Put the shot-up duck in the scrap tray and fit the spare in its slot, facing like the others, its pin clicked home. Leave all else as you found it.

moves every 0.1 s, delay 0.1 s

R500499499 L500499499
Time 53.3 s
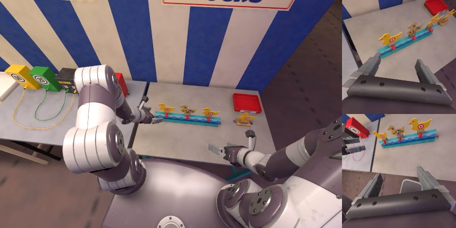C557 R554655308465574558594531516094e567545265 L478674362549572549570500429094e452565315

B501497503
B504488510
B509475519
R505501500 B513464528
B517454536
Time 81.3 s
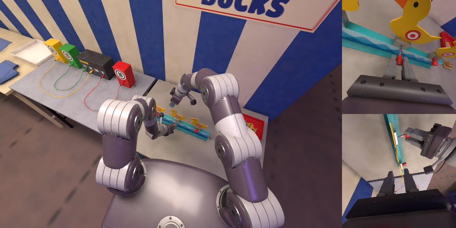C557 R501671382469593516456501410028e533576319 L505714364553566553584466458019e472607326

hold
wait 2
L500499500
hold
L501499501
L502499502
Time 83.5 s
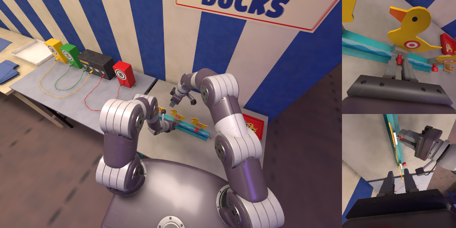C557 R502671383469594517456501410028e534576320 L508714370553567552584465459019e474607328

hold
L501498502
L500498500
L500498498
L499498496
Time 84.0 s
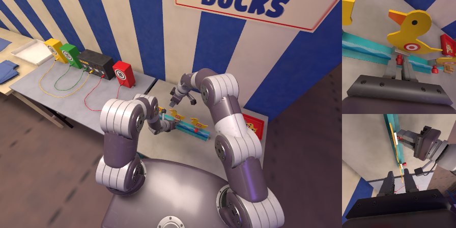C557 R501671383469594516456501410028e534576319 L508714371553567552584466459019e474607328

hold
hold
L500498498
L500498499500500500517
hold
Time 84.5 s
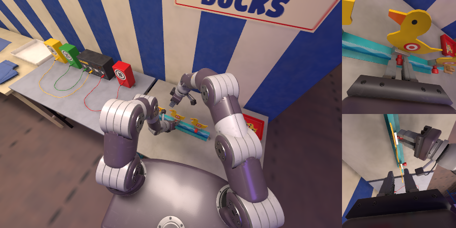C557 R501671382469593516456501410028e533575318 L508714370553566553584466459019e474607327

L501499499
hold
L499498498
L493490492
L486481484
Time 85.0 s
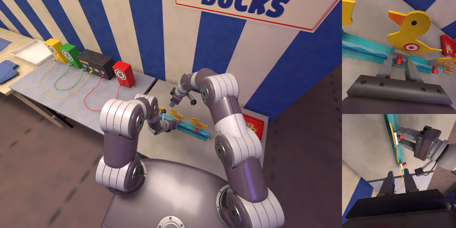C557 R501671382469594516456501410028e533576318 L508714370553566553584466459036e474607327

Re500502501 L479473477e484473487
L477469474
L480473477
L485480483
L493490491
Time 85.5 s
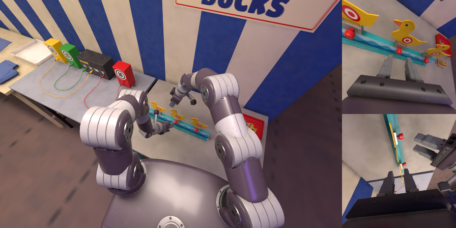C557 R501671382469594516456501410028e533576319 L499701361553566553585466459036e466593321

hold
hold
hold
hold
hold
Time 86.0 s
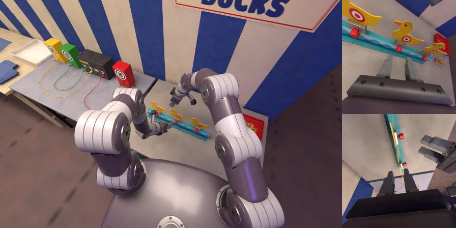C557 R501671382469594516456501410028e533576318 L496698358553566553584466459036e464590320

hold
hold
hold
hold
hold
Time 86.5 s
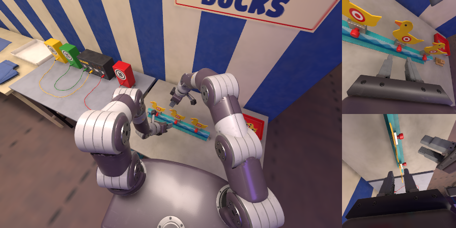C557 R501671382469594516456501410028e533576319 L496698358553566553584466459036e464590320

hold
hold
hold
hold
hold
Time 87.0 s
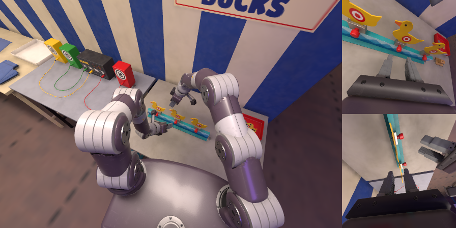C557 R501671382469594516456501410028e533576319 L496698358553566553584466459036e464590320

done
